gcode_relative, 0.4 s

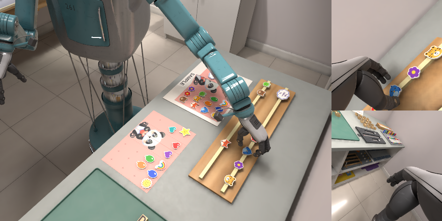R 457 -121 171, 0 0 -100, 100 0 0, 96, tips 15 -12 123, 21 106 124, 4 106 125. L 348 714 52, 0 0 -100, -36 -93 0, 44, tips 15 -17 124, 21 -76 125, 4 -76 125. Base. Camera 915 604 781, -65 -22 -73, -32 95 0

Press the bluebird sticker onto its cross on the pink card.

T2 G91 G1 X-0.8 Y0.1 Z-16.8 A0.0 B0.0 C0.0 S43.6
